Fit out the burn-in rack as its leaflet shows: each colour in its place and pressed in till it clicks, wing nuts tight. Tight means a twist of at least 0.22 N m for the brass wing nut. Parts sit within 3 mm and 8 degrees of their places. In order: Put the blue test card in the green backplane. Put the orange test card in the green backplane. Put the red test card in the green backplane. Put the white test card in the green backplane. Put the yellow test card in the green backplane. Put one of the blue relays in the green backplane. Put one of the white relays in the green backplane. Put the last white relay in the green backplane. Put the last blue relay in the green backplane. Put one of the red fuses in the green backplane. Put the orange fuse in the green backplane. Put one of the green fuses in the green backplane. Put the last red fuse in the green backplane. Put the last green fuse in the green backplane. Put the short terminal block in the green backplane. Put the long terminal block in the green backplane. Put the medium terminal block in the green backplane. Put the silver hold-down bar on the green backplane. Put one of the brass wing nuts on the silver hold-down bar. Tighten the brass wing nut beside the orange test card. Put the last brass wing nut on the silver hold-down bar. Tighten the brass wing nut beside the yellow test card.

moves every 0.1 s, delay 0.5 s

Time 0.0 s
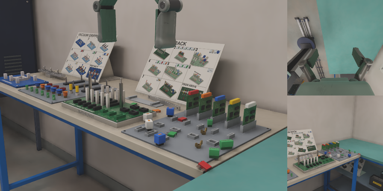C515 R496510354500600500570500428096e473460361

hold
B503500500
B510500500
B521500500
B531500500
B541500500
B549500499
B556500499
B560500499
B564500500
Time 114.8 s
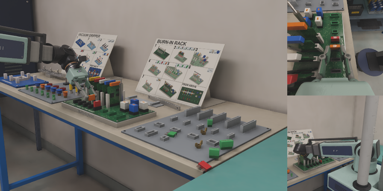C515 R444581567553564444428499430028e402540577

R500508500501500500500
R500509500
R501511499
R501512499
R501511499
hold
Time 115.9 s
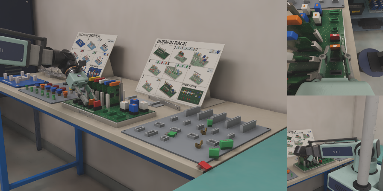C515 R444586567554563444428500430028e402544577

R500500501500500501510
R500500501500500501507
hold
hold
R500498500
R500489500
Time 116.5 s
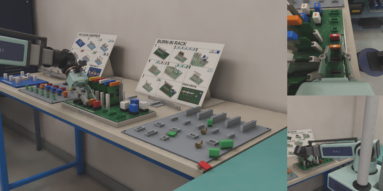C515 R444586567553564445428500431028e402544577

R500477500
R500463500
R503452501501500501500
R510446506503499504500
R520445511507498509500
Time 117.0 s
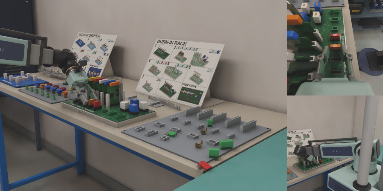C515 R444585567553564445428499431035e403543577

R533455519511497514500
R544467525515496519500
R552481530518494522500
R555492532520493524503
R554502532520493523500
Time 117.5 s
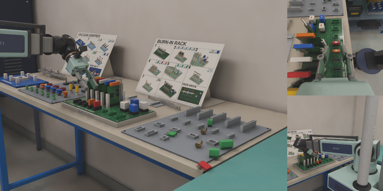C515 R446566568551568447429499430035e406523577

R552510531520494522500
R546520527518494519500
R539530523516495516500
R529539517513496511500
R520544512509497508500
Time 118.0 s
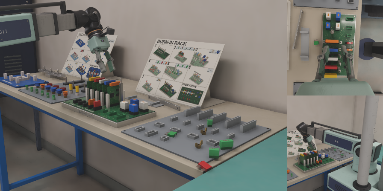C515 R467555580528591471435495424035e438505578

R512546507506498505500
R507546504
R503541502
R500532500
R500519500
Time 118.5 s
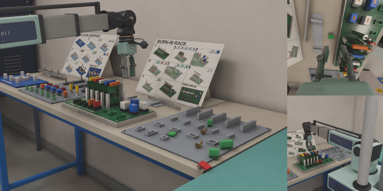C515 R485567591504600496442499418038e465513577

hold
hold
hold
R500510499500501500500
R500519499500501501500
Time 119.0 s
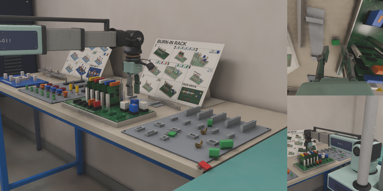C515 R488585593500600500444500417038e468528577

R501524499500501501500
R501521499
R500513500
hold
R500501500
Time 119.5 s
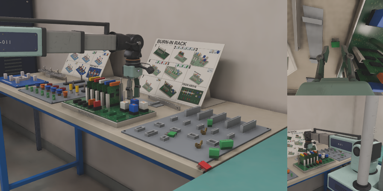C515 R488589593500600500443500418038e468531577

R500500500500500500462
hold
R500500500
hold
hold
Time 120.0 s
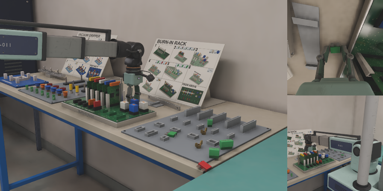C515 R488595592500600500443500418038e469535577

hold
R500489499
R503477497500501500500
R511467488500502500500
R522467476500503500500
R533478463500504500500
R540491456500505500500
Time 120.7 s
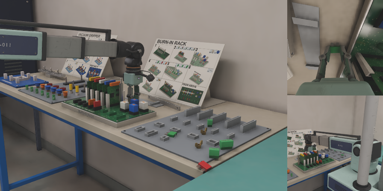C515 R488595592500600500443500418028e469535577

R544500452500506501500
R545503451500506501500
R545503450500507500500
R545503451500506500500
R543505453500506500500
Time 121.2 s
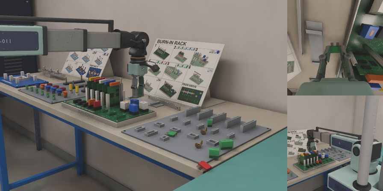C515 R496583583500600500439500421028e478525566

R539508458500505500500
R528515469499504500500
R517520482
R507522492
R502519498
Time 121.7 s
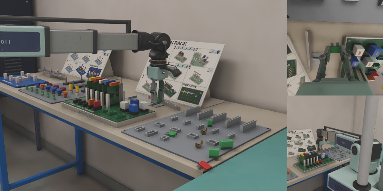C515 R517584561499600501432500427028e497526547

R500511499
R500505500
hold
hold
hold
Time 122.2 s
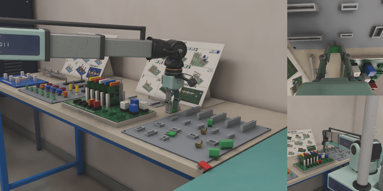C515 R527592550498600500429499430028e504533540

hold
R500500500500500500510
R500500500500500500507
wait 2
R500495500499500499500
R499485501498500497500
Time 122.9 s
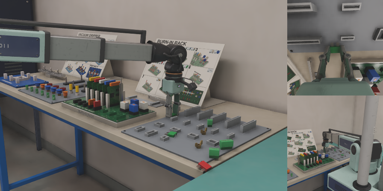C515 R527593550499600500429499430028e504534540

R498479502492500492500
R496478504484500484500
R496482505477501478500
R495484505474501474500
R496487505476500476512
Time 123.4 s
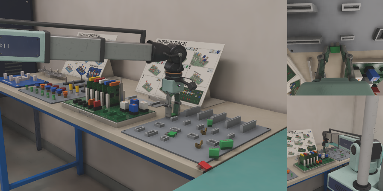C515 R527592550500600499429499430035e503533541

R496489504481500481500
R498493503487500487500
hold
R500499501
hold
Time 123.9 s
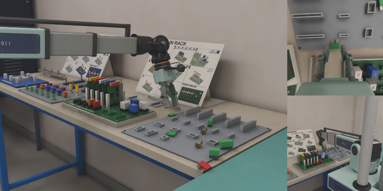C515 R525583552530590469428500431035e486530557

hold
hold
hold
hold
R501508499
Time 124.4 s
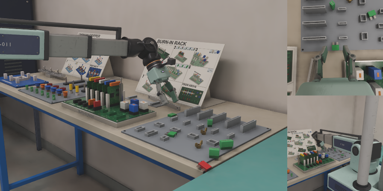C515 R524581552540582459428500431047e481533563

R502516497
R502521497499500499500
R502521497
R502519498
R502517498
R501511498
hold
R500501500
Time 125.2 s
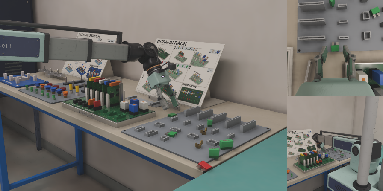C515 R525588552540581458428500431047e481538562

R500500500500500500460
R500500500500500500460
R500500500500500500460
R500500500500500500466
hold
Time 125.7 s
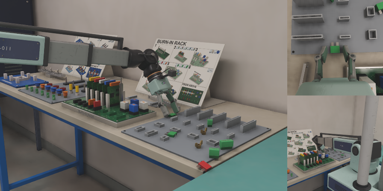C515 R525592551540581458428500431047e481542562

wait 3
R500489500
R499476500500500501500
R496460501498497502500
R491449502496492504500
R480445505490483507500
